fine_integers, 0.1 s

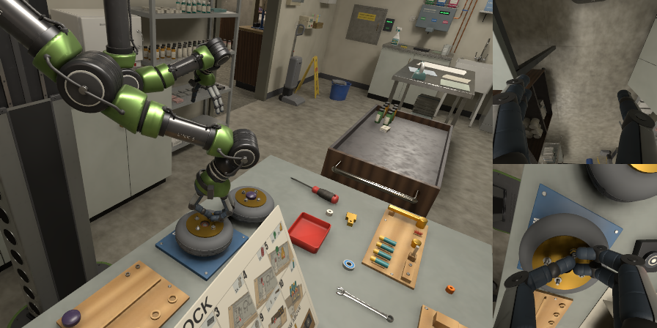R 504 93 78, 4 4 -100, 90 43 5, 0, tips 0 -8 128, 12 10 131, -12 4 128. L 167 551 193, 4 13 -99, -98 17 -1, 126, tips 0 75 145, 12 -74 147, -12 -74 147. Base. Camera 837 -486 648, -35 79 -50, 88 46 12
50413,9282,7757,16749,26441,883,0,0,-816,12823,1151,991,13074,-1152,390,12807,16680,55072,19299,-19477,23160,1197,12610,0,7517,14544,1151,-7408,14653,-1152,-7408,14653,0,0,0

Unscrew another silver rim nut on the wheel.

50526,9575,7659,7393,30326,557,0,0,-347,12571,1151,407,12819,-1152,351,12781,16667,55057,19309,-19474,23156,1193,12610,0,7519,14542,1152,-7410,14652,-1152,-7410,14652,-15,-11,1
